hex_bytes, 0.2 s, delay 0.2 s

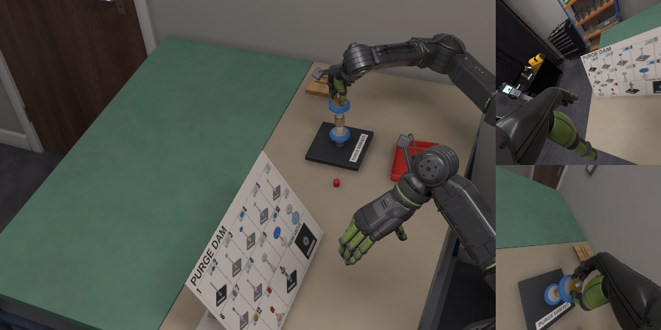R 121 1264 1510, 0 100 0, -26 0 96, 18, tips 14 28 124, 24 61 125, 6 62 125, -10 42 56, -22 42 51. L 131 1095 861, 0 100 0, 98 0 21, 96, tips 15 12 123, 21 -106 124, 4 -106 125, -13 -107 122, -28 -104 102. Base. Camera 1459, -7 70 71, 99 10 0

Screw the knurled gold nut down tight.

8008008008038077C8BB37F07A68088058478087FD84680B8008008008008008007FB7FF801800800800000800800800800800800800800800800800800800800800800800800
